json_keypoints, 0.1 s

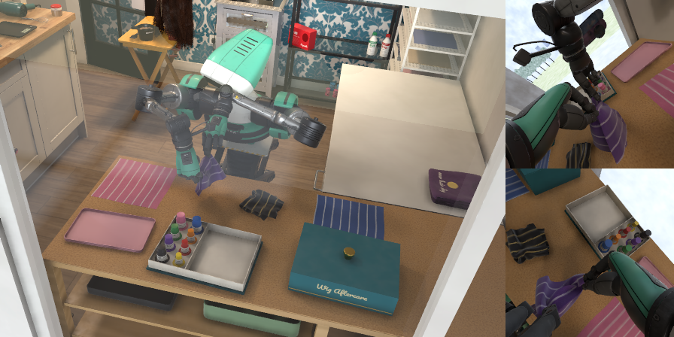R 584 8 951, -53 0 -85, 77 43 -48, 0, tips 15 41 126, 25 47 125, 9 51 127, -10 43 56, -22 42 51. L 500 13 995, 23 0 -97, -97 -1 -23, 0, tips 15 -41 125, 24 -45 124, 9 -53 127, -10 -43 56, -22 -42 51. Base. Camera 1863 505 1993, -79 -19 -59, -28 96 7
{"right": {"points": [647.1, 7.9, 1053.2, 576.3, 3.5, 955.9, 591.7, 12.1, 946.4], "thumb": [15.5, 40.7, 126.1], "index": [25.0, 47.5, 124.8], "middle": [8.7, 51.1, 127.3], "ring": [-10.1, 43.4, 55.8], "little": [-21.8, 41.8, 51.0]}, "left": {"points": [472.5, 12.9, 1111.7, 490.3, 13.0, 992.6, 509.7, 13.2, 997.2], "thumb": [14.5, -40.8, 124.9], "index": [23.5, -44.7, 123.7], "middle": [9.0, -52.8, 126.6], "ring": [-10.1, -42.7, 55.9], "little": [-21.8, -41.7, 51.0]}, "base": [0.0, 0.0, 0.000]}

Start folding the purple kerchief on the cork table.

{"right": {"points": [647.7, 8.0, 1039.7, 573.7, 2.7, 944.8, 588.1, 12.7, 935.2], "thumb": [17.5, 67.7, 115.7], "index": [20.3, 37.5, 120.7], "middle": [4.8, 37.4, 119.9], "ring": [-10.2, 43.7, 55.6], "little": [-21.1, 41.0, 51.5]}, "left": {"thumb": [17.3, -62.6, 115.9], "index": [20.4, -38.3, 121.0], "middle": [5.4, -40.2, 120.1], "ring": [-10.6, -42.3, 56.4], "little": [-21.2, -41.0, 51.3]}, "base": [0.0, -0.1, 0.000]}
